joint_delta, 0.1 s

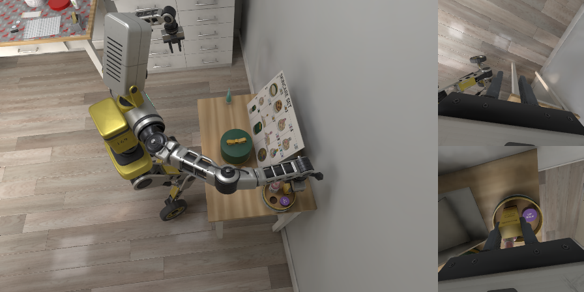R joints 106 66 -118 50 -76 84 8, 453 -591 112, 0 0 -100, -44 -90 0, 37. L joints 97 70 -83 108 97 -102 -69, 400 336 191, 0 0 -100, 96 -30 0, 34. Torso joints 324. Base. Camera 1 -734 1200, 24 39 -89, 84 -54 -1

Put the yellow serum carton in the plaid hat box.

R484498502495506489496494 L500499500500500500500500 B500500500
